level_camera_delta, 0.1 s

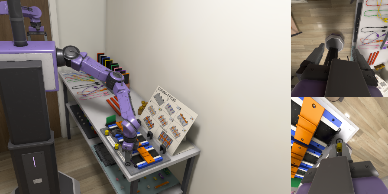R -12 877 933, 0 100 0, -21 0 -98, 19. L -719 549 1672, 0 100 0, 95 0 32, 94. Base. Camera 923, 4 48 88, 100 -9 0

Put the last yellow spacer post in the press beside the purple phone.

R500516500500503500481 L500500500 B500500500
